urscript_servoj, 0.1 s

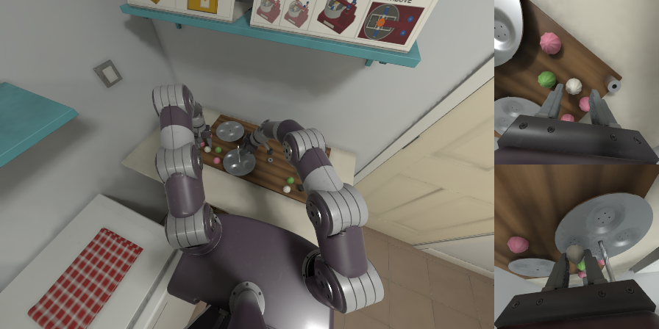R joints -32 54 21 57 45 39 -92, 502 203 83, 1 53 -85, -100 0 -1, 31. L joints 28 53 2 85 0 40 -8, 483 413 74, -1 0 -100, -33 94 0, 50. Torso joints 782. Base. Head 18 57. Camera 10 24 764, 51 16 -84, 30 -95 0
servoj([-0.5549, 0.9361, 0.3680, 0.9945, 0.7930, 0.6784, -1.6073]) # right
rq_move(172) # right
servoj([0.4849, 0.9207, 0.0356, 1.4872, -0.0020, 0.7012, -0.1419]) # left
rq_move(120) # left
set_torso([0.782])
set_base([0.000, 0.000, 0.0000])
set_head([0.3070, 0.9997])

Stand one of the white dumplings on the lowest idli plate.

servoj([-0.5546, 0.9474, 0.3748, 0.9878, 0.8034, 0.6709, -1.6203]) # right
rq_move(176) # right
servoj([0.4760, 0.9591, 0.0399, 1.4583, -0.0012, 0.6894, -0.1336]) # left
rq_move(150) # left
set_base([0.000, 0.000, -0.0002])
